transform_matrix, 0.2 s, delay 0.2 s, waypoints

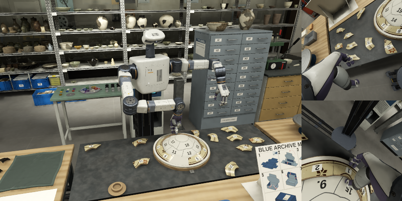R 449 -7 55, 41 -13 -91, -87 25 -42, 47, tips 14 16 124, 24 77 125, 6 78 125, -10 43 56, -22 42 51. L 447 368 213, -34 1 -94, -94 0 34, 54, tips 15 -12 124, 24 -81 125, 6 -81 126, -10 -40 66, -21 -39 59. Base. Camera 1514 -698 849, -83 39 -40, 44 90 -2
right matrix: -0.280 -0.870 0.406 0.449 -0.960 0.251 -0.125 -0.007 0.007 -0.425 -0.905 0.055; gripper: 0.047; thumb: 0.014 0.016 0.124; index: 0.024 0.077 0.125; middle: 0.006 0.078 0.125; ring: -0.010 0.043 0.056; little: -0.022 0.042 0.051
left matrix: -0.001 -0.940 -0.341 0.447 -1.000 -0.001 0.006 0.368 -0.006 0.341 -0.940 0.213; gripper: 0.054; thumb: 0.015 -0.012 0.124; index: 0.024 -0.081 0.125; middle: 0.006 -0.081 0.126; ring: -0.010 -0.040 0.066; little: -0.021 -0.039 0.059
base: 0.000 0.000 0.000

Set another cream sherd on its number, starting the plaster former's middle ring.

right matrix: -0.280 -0.875 0.395 0.447 -0.960 0.253 -0.119 -0.006 0.004 -0.412 -0.911 0.057; thumb: 0.015 0.015 0.124; index: 0.024 0.078 0.125; middle: 0.006 0.078 0.126; ring: -0.010 0.040 0.062; little: -0.022 0.040 0.056
left gripper: 0.055; thumb: 0.015 -0.013 0.124; index: 0.024 -0.080 0.125; middle: 0.006 -0.080 0.126; little: -0.021 -0.039 0.060
